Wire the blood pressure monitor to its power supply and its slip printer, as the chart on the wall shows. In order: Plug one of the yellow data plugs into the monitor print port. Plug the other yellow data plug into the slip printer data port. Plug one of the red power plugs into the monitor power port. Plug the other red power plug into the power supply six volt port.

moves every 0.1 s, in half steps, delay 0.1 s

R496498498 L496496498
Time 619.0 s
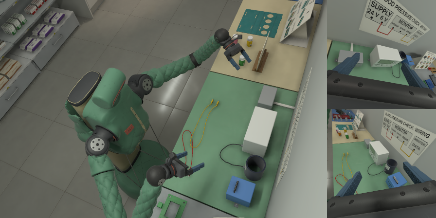C556 R489816383576543549564464433110e387888301 L568827526552545427434467432110e494905620

R497494500 L497494500
R497486500e506494503 L497486500e503488497
R497474500e503482503 L497474500e503476497
R496462498e501470501 L496460498e501464499
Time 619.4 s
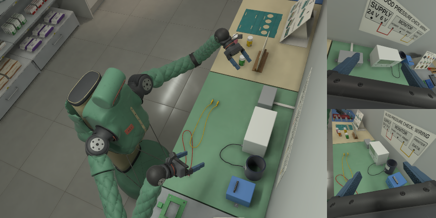C556 R489814383576543549564464433110e388887301 L568825526552545427434467432110e494904620

R496456498e504464502 L494452500e503458497
R496446498e508456503 L496444498e506448500
R497444500e508454503 L497444500e506446500
R497448500e507458502 L497448500e504450499
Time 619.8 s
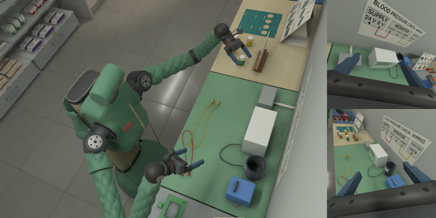C556 R489805383576543549564464433110e388879301 L568815526552545428434467432110e494895621

R496456498e503462503 L497454500e503458497
R496456498e503464503 L496456498e503458497
R496454498e506464503 L496454498e503458497
R497454500e506464503 L496454498e503458497
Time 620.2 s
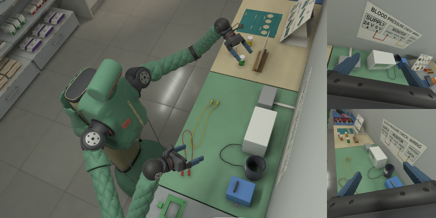C556 R489796383576543549564464433110e388869301 L568806526552545428434467432110e494886621

R496456498e503462503 L497454500e501458499
R496454498e503460503 L497452500e501456499
R496452498e503460503 L496450498e503454497
R497452500e506460503 L496452498e503454497
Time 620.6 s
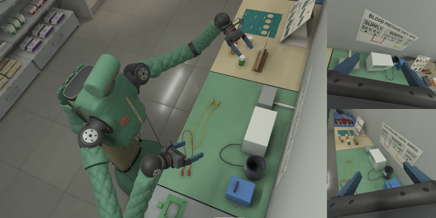C556 R489786383576543549564464433110e388860301 L568797526552545427434467432110e494877621

R496456498e506462503 L496456498e501458499
R496456498e506464503 L497456500e503458497
R496458498e503466503 L496456501e503460497
R497458500e503464503 L494456500e503460497
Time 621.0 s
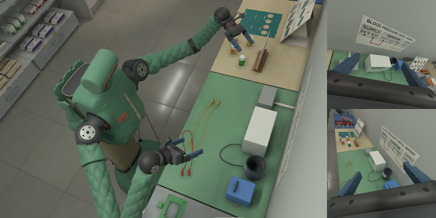C556 R489778383576543549564464433110e388851301 L568788526552545428434467432110e494868621

R496456498e503464503 L496456498e503458497
R494454500e506462503 L496454498e503456497
R496458498e504464504 L497456500e502460496
R497468500e498472504 L496466498e497468494
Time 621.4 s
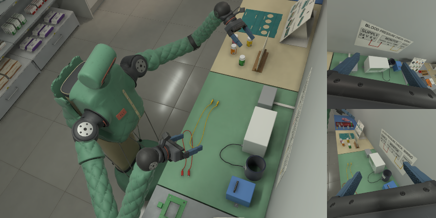C556 R489769383576543549564464433110e388843301 L568780526552545428434467432110e494859621

R496480498e497484503 L496478498
R496490498
hold
hold
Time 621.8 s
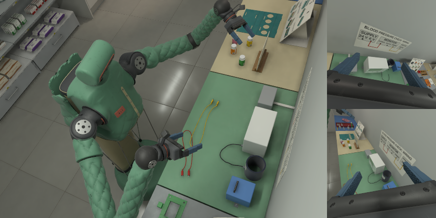C556 R489766383576543549564464433110e387838301 L568777526552545427434467432110e493855620

hold
hold
B500501500
B499508500
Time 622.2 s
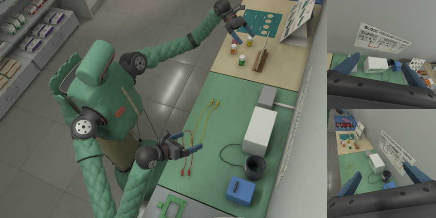C556 R489766383576543549564464433110e387838301 L568777526552545427434467432110e493855620

B499518500
B498530500
B498539500
B497547500
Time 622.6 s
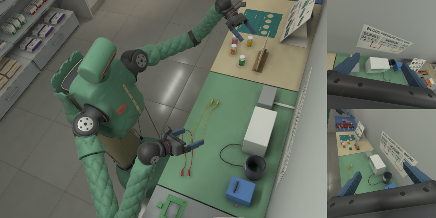C556 R492766389576542550564464432110e390838307 L571776532552545428434467432110e496855626

B497550500
B496552500
B497549500
B497543501
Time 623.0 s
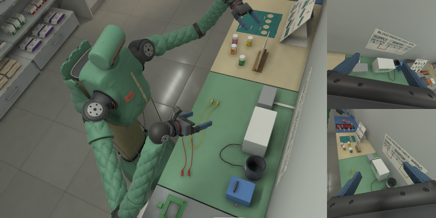C556 R502766410576543549564464433110e399838325 L581777553552545427434467432110e505855645

B498535501
B498525500
B499513500
hold
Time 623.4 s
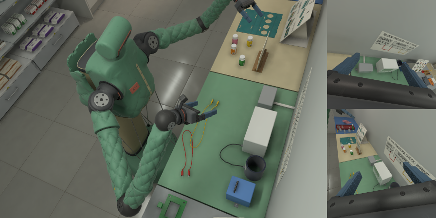C556 R507766421576543549564464433110e404838339 L586777565552545427434467432110e511854658

hold
L496496498
hold
hold
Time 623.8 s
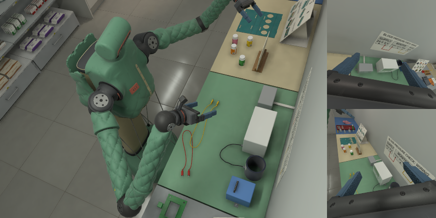C556 R506766420576543549564464432110e404838340 L585776564552545428434467432110e511855659

hold
hold
hold
hold
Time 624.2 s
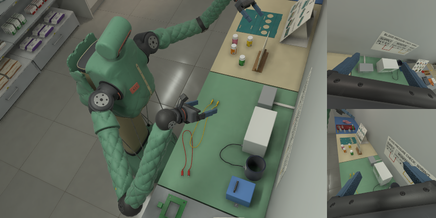C556 R507766422576543549564464433110e405838340 L586777565552545428434467432110e511855659

R497500500 L496496498
R505508511503500503500e510504504
R516524523508498509500e511506506
R528542535514496514500e513508507
